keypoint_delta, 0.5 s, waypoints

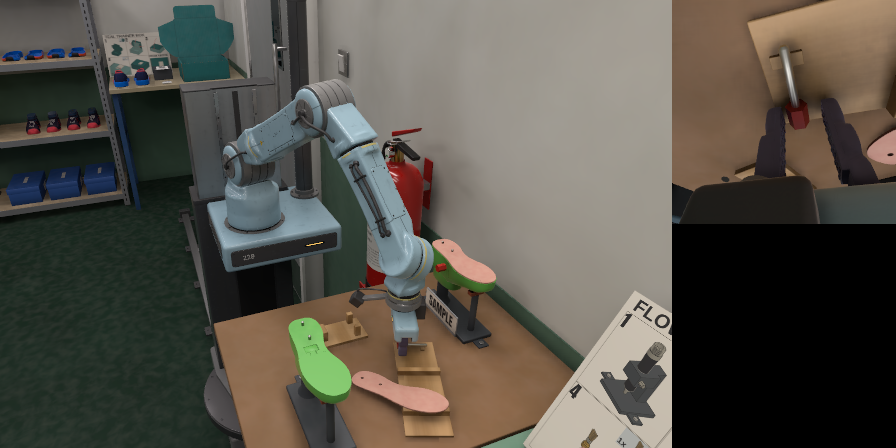R 125 678 797, 0 100 0, -1 0 -100, 28. Camera 698, 0 46 89, 100 1 0

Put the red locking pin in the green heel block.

R500501496499501472500501528
